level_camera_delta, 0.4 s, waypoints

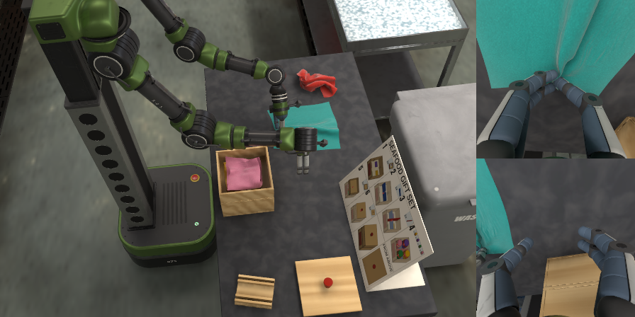R 131 1464 1014, 0 100 0, 1 0 -100, 69, tips 0 -44 145, 12 43 147, -12 43 146. L 67 1544 1242, 0 100 -1, 16 -1 -99, 0, tips 0 6 147, 12 -5 147, -12 -7 147. Base. Camera 1566, -5 81 58, 100 7 0

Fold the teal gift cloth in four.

R500500500500500500501t500500500i500500500m500500500 L448500495501502500500t500488494i500509496m500510496 B500500500
